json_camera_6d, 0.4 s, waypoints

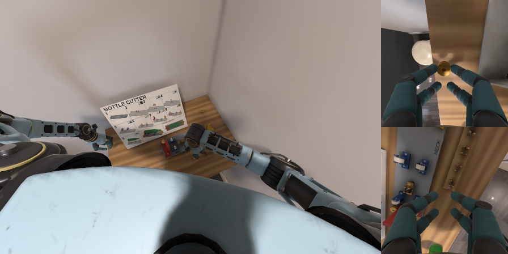R 18 126 688, 0 44 90, 68 66 -33, 22, tips 19 -19 131, 19 19 131, -19 19 131, -19 -19 131. L -507 113 775, 0 45 89, 94 -30 16, 21, tips 19 18 131, 19 -20 131, -19 -13 129, -19 12 129. Base. Camera 803, 0 -45 -90
{"right": {"position": [0.018, 0.126, 0.688], "rotation": [0.735, -0.607, 0.302, 0.678, 0.659, -0.325], "gripper": 0.022, "thumb": [0.019, -0.019, 0.131], "index": [0.019, 0.019, 0.131], "middle": [-0.019, 0.019, 0.131], "ring": [-0.019, -0.019, 0.131]}, "left": {"position": [-0.507, 0.113, 0.775], "rotation": [-0.339, -0.842, 0.420, 0.941, -0.301, 0.155], "gripper": 0.021, "thumb": [0.019, 0.018, 0.131], "index": [0.019, -0.020, 0.131], "middle": [-0.019, -0.013, 0.129], "ring": [-0.019, 0.012, 0.129]}, "base": [0.000, 0.000, 0.000]}

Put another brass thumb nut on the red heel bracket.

{"right": {"position": [0.018, 0.126, 0.688], "rotation": [0.734, -0.606, 0.306, 0.679, 0.656, -0.329], "gripper": 0.022, "thumb": [0.019, -0.019, 0.131], "index": [0.019, 0.019, 0.131], "middle": [-0.019, 0.019, 0.131], "ring": [-0.019, -0.019, 0.131]}, "left": {"position": [-0.427, 0.157, 0.730], "rotation": [-0.004, -0.894, 0.449, 1.000, -0.004, 0.002], "gripper": 0.007, "thumb": [0.019, 0.013, 0.130], "index": [0.019, -0.012, 0.129], "middle": [-0.019, -0.014, 0.130], "ring": [-0.019, 0.013, 0.130]}, "base": [0.000, 0.000, 0.000]}
